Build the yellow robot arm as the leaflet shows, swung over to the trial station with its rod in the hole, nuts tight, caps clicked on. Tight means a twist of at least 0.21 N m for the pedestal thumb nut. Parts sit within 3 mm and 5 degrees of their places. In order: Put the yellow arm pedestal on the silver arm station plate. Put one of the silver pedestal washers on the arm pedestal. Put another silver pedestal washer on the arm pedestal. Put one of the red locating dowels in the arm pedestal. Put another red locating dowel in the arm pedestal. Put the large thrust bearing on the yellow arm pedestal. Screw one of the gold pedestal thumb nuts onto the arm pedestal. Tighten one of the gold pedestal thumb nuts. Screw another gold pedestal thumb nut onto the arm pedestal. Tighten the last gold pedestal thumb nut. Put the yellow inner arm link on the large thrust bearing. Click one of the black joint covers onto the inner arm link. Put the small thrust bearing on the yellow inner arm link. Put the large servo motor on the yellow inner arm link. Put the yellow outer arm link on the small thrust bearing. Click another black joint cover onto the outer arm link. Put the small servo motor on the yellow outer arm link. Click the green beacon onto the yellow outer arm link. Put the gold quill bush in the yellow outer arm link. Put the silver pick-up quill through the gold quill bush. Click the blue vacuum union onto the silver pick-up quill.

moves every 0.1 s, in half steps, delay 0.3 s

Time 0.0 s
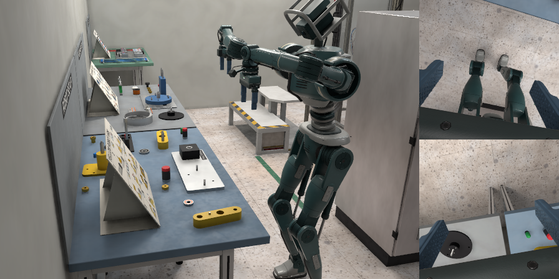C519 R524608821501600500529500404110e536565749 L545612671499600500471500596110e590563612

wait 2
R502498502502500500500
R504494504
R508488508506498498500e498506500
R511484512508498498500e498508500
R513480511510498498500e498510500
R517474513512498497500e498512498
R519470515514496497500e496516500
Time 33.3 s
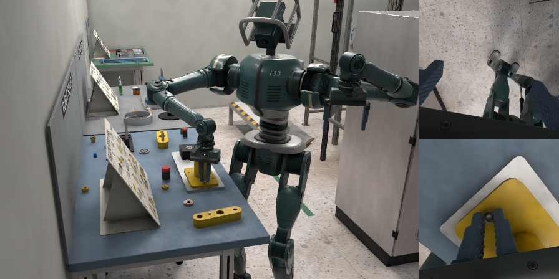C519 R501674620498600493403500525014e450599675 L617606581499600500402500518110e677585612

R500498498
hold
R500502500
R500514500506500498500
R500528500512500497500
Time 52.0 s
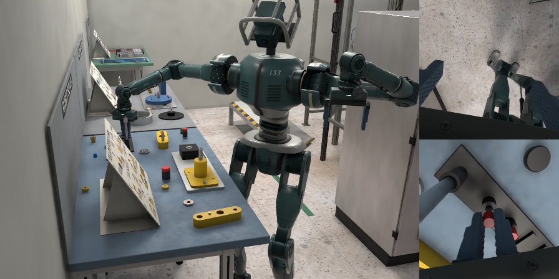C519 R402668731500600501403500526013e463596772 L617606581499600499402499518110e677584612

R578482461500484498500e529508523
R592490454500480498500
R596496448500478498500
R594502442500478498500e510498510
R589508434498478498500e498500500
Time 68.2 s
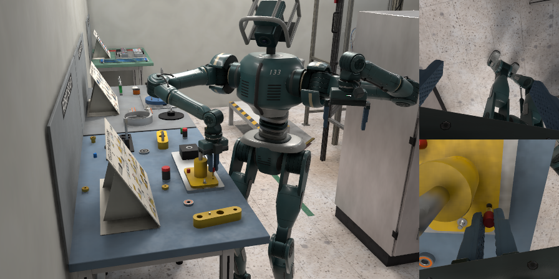C519 R509670630500600500587500550013e451593674 L617606581499600499402500518110e677584612

R500514500
R500514500
R500514500
R500514500
hold
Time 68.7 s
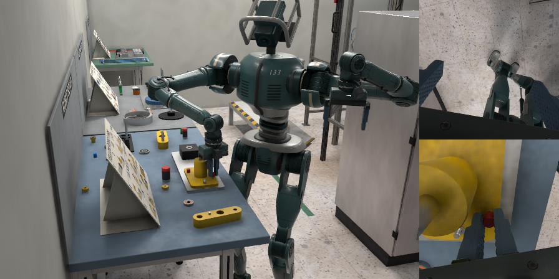C519 R509675630500600500587500550013e451596673 L617606581499600499402500518110e677584612

R500502500
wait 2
R500500500500500500540
R500500500500500500540
R500500500500500500540
R500500500500500500539
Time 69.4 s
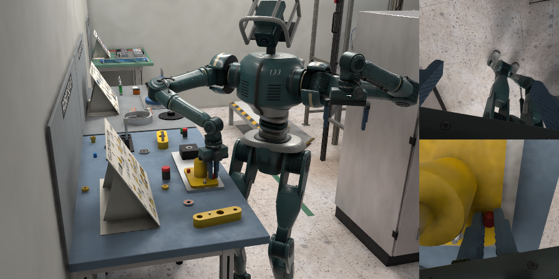C519 R509677630500600500587500550013e452597673 L617606581499600499402500518110e677584612

hold
hold
hold
hold
R500490500
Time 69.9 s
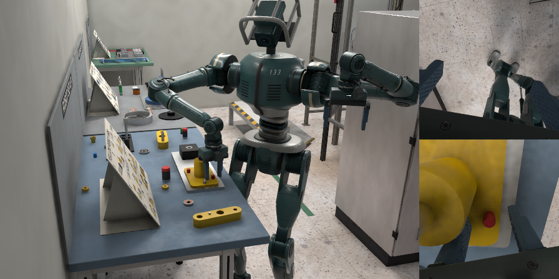C519 R509677630500600500587500550052e452597673 L617606581499600499402499518110e677584612

R500472500
R500456500
R500450500
R500450500
R500448500
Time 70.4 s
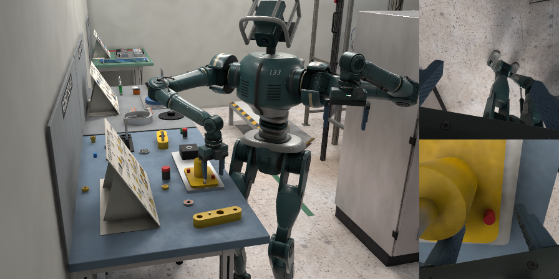C519 R509674630500600500587500550064e451596673 L617606581499600499402500518110e677584612

R500448500
R500448500e498466504
R498448500502500500500
R496448502
R494448506500504500500
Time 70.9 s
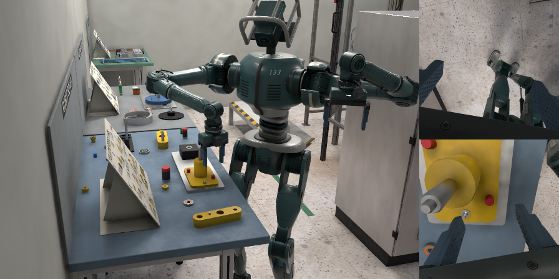C519 R509660630500600499587500550064e450588675 L617606581499600499402500518110e677584612

R490450510500510500500
R475458523500524500500
R454474544500542500500
R437494563500558500500
R429512571502564498500
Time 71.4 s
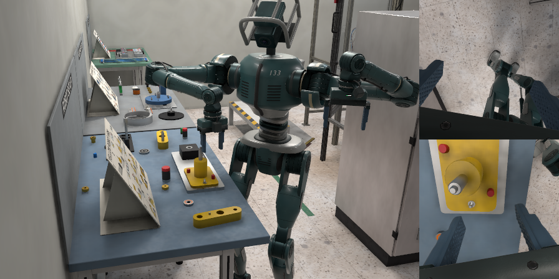C519 R508646631500600500588500547064e449581678 L617606581499600499402499518110e677584612

R427522573502566498500e471512611
R427528573502568500500
R427530573500568502500
R427532573500566502500
R427530571502566500500
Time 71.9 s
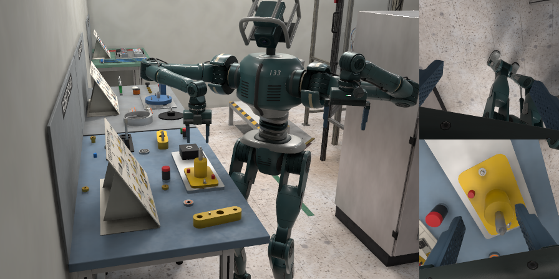C519 R491645647500600500600500498064e440581702 L617606581499600500402499518110e677584612

R427530571502566500500
R427530571500566500500
R429530571500566500500
R427530573502568500500
R427530573502566502500
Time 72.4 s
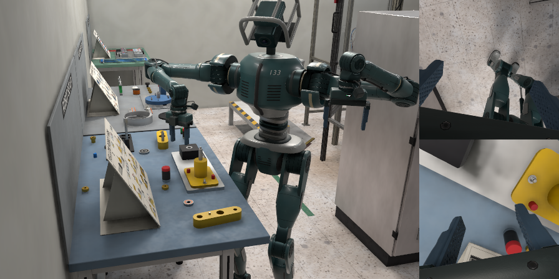C519 R471653666500600500579500439064e440588735 L617606581499600500402499518110e677584612

R427532573500566502500e547510576
R427530571500566500500e547512562
R427530571500566500500e542512552
R427530571500566502500
R429530571502566500500
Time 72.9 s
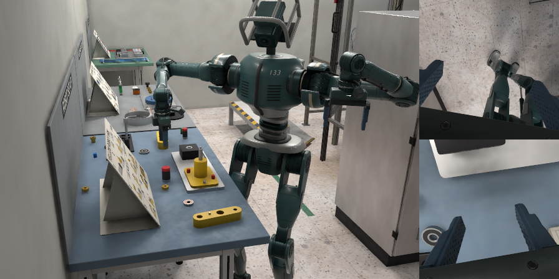C519 R452662686500600500528500404064e452591760 L617606581499600499402499518110e677584612

R433528567502562500500
R444524554500552502500
R460516542500538502500e513504511
R475508523500522500500e506506506
R490504510
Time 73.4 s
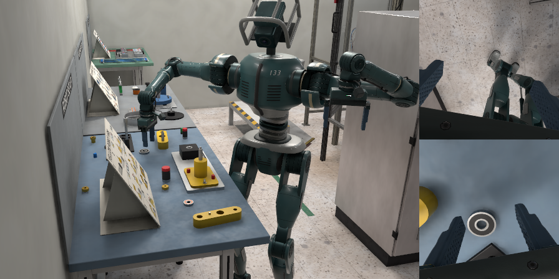C519 R432670704501600501468501405064e461592770 L617606581499600499402499518110e677584612

hold
R500500500
hold
R500508498
R502524500500500502500
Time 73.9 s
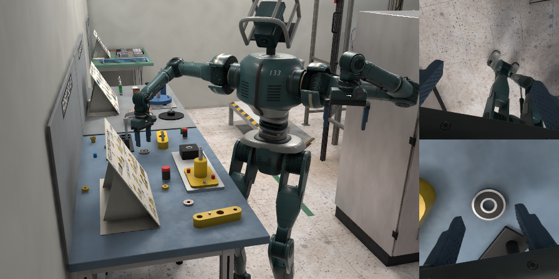C519 R426672711501600501450501413064e462593772 L617606581499600499402499518110e677584612

R500534500
R500536500
R500532500
R500528500
R500518502
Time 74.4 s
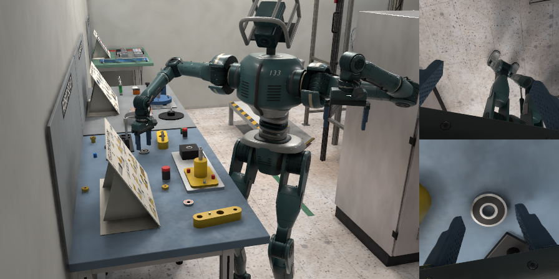C519 R426677710500600501450501413064e461592771 L617606581499600499402499518110e677584612

R500508500
hold
hold
hold
R500500500500500500460
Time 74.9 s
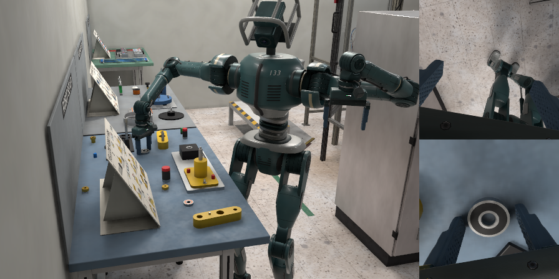C519 R426683711500600501450501413064e459592769 L617606581499600499402499518110e677584612

R500500500500500500460
R500500500500500500460
R500500500500500500460
R500500500500500500490
R500500500500500500490
R500490500500500500490
R500472500
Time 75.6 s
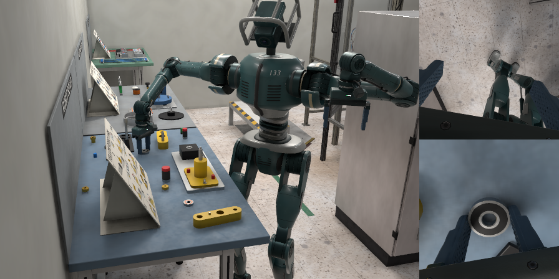C519 R426683711500600501450501413048e459592769 L617606581499600499402499518110e677584612

R504456496e515508513
R510450490
R523454475
R540460456
R555464440
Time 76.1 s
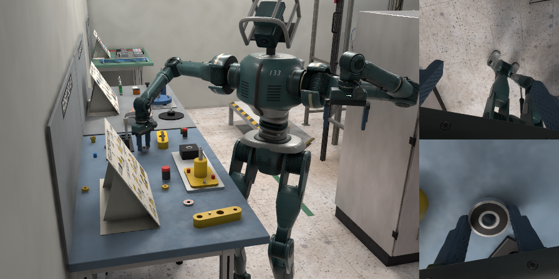C519 R427677710500600501450501413048e461592771 L617606581499600499402500518110e677584612

R565464429
R569466425
R569466425
R569466425
R569466423
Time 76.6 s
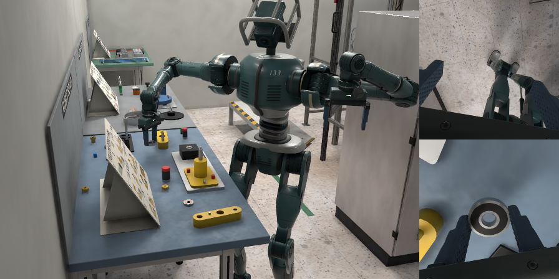C519 R438666698499600501450501413048e458592768 L617606581499600499402500518110e677584612

R569466425
R571466425
R569464425e460478402 Le498500500
R569466425
R569464425500502500500
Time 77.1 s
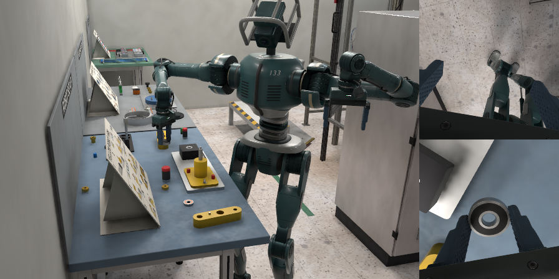C519 R457657678499600501450501413048e446590751 L617606581499600499402500518110e677584612

R569466427
R569466425
R569468425
R567470427e511472393
R563474431e520472401
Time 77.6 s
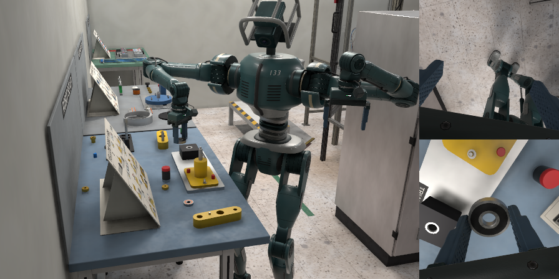C519 R476648658499600502450501414048e438584722 L617606581499600499402500518110e677584612

R552480444e522480419
R538488460e518488445
R521494477
hold
hold
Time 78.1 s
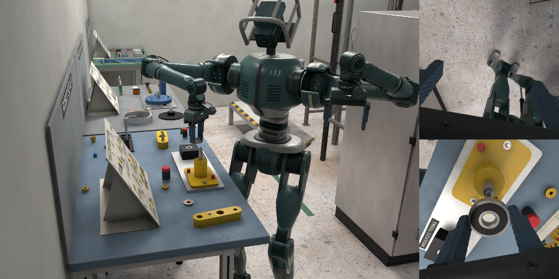C519 R493641639499600502449501414048e442577693 L617606581499600499402500518110e677584612

R500500500
hold
R500508500
R500520502
R502526502
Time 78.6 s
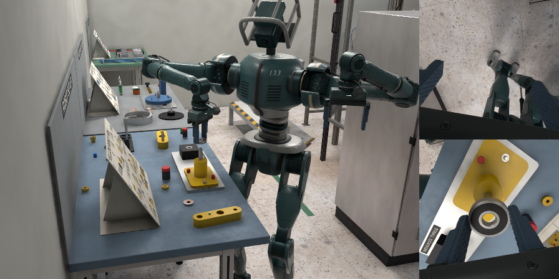C519 R496640636499600501450501414048e444576690 L617606581499600499402500518110e677585612

R502526502
R500524500
R500522500
R500526500498500498500
R500536500
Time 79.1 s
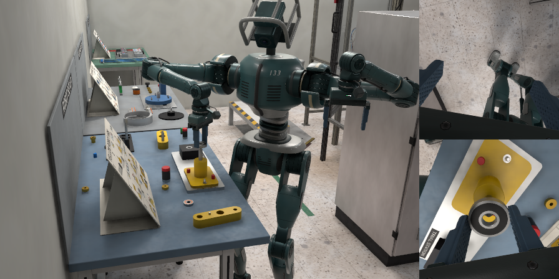C519 R497645637499600501449501414048e444579689 L617606581499600499402500518110e677585612

R500542500
R500542500
R500536500
R500524500
R500510498
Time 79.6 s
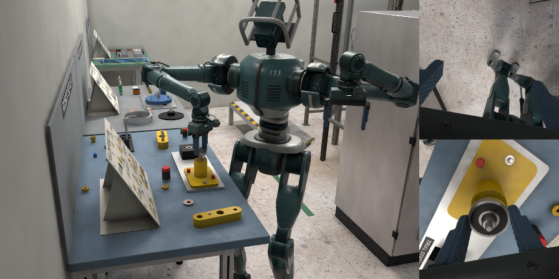C519 R497654637500600500450500414048e443583689 L617606581499600499402500518110e677585612

hold
R500500500
hold
hold
R500500500500500500510
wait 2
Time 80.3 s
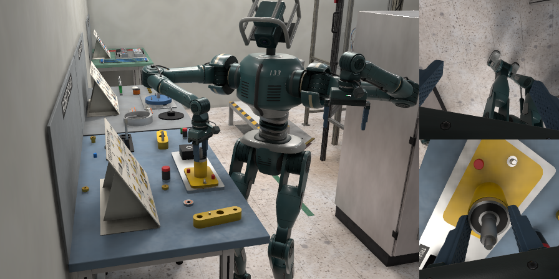C519 R497659637500600500450500414048e443586688 L617606581499600499402499518110e677585612

hold
R500490500
R500472500
R500458498
R498450498500498500500e500470506
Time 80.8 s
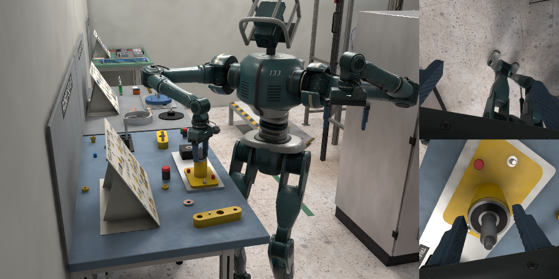C519 R497659637500600500450500414058e443586688 L617606581499600499402499518110e677585612

R494448496502496500500
R488448493500492500500
R469464483500480500500
R443490468500462500500
R426518457500450500500
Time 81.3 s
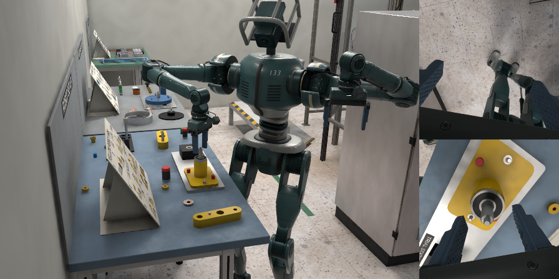C519 R496648636500600501451501413058e443581689 L617606581499600499402499518110e677584612

R422544455500448500500
R424562457500450502500
R428568459500452502500
R434572463500454500500e505528482
R440572467498458500500
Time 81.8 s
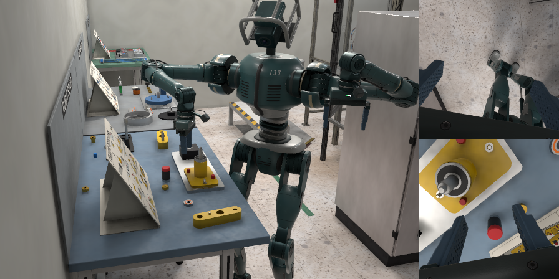C519 R481648628500600501483501401058e442582692 L617606581499600499402500518110e677584612

R455564474498468500500
R473550483498480502500
R486530491498490502500
R496512496
hold
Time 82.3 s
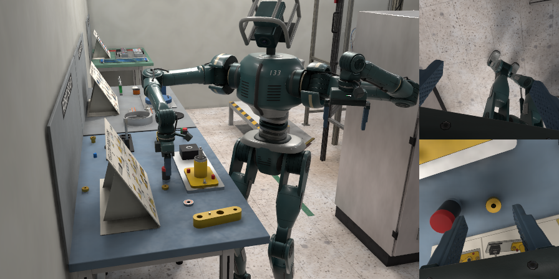C519 R465667618501600501522501402058e443591688 L617606581499600499402500518110e677584612

R500500500500500500500
R500500500
hold
R500510500500500500484
R500526500
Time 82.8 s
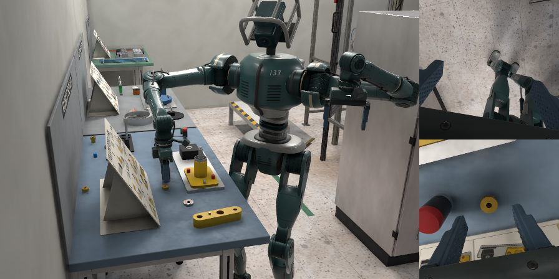C519 R463671617500600501526501403058e444592686 L617606581499600499402499518110e677584612

R500538500
R500540500
R500536500
R500530502
R500520500
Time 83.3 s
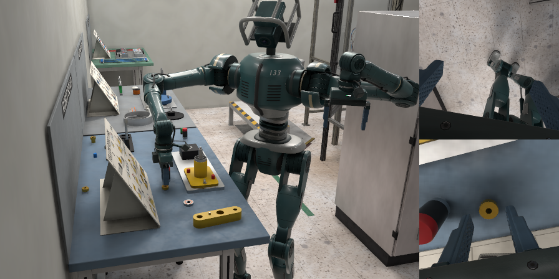C519 R463676617500600501526501403042e444595686 L617606581499600499402500518110e677584612

R500508500
hold
hold
hold
R500500500500500500460
R500500500500500500460
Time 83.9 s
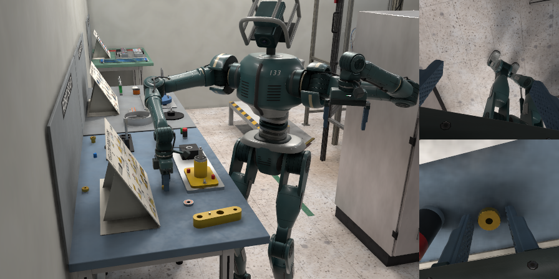C519 R463682617500600501526501403042e445598685 L617606581499600499402499518110e677584612

R500500500500500500460
hold
hold
hold
R500490500
R500474500
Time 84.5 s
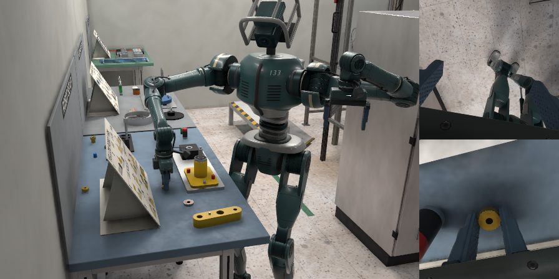C519 R463682617500600501526501403026e445598685 L617606581499600499402500518110e677584612

R504460500500498500500
R510454500500494500500
R524458503500480500500
R546468504500462500500
R566478505502448500500e505484486
R576482507502440500500e509484478
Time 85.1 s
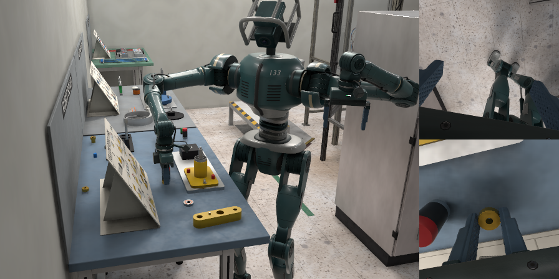C519 R464675617500600500528500404026e444595686 L617606581499600499402500518110e677584612

R578486509500438500500e511488475
R574488509500440498500
R562488505500450498500
R544492504500466500500
R526496501500480500500
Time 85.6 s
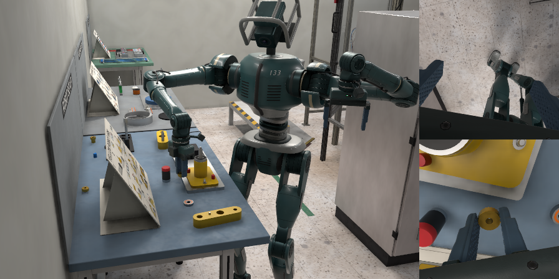C519 R481668619499600501569501427026e446591682 L617606581499600500402500518110e677584612

R510498500
hold
hold
R520502501
R542502502
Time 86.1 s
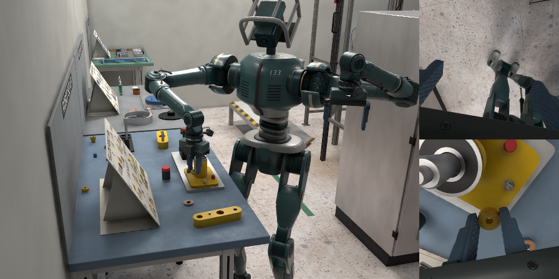C519 R491666620500600500586500450026e448590678 L617606581499600499402500518110e677584612

R548502502
R540504500
R524514499500500500500
R508522500
R500524500
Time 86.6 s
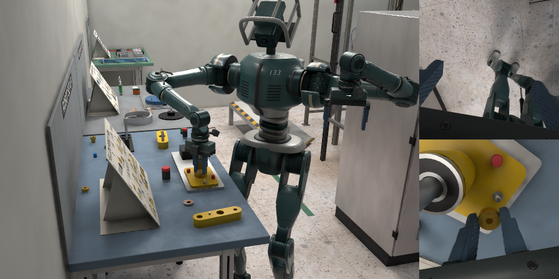C519 R498667620500600500586500450026e450591675 L617606581499600499402499518110e677584612

R498522500
R500516500
R500510500
R500512500
R500512500
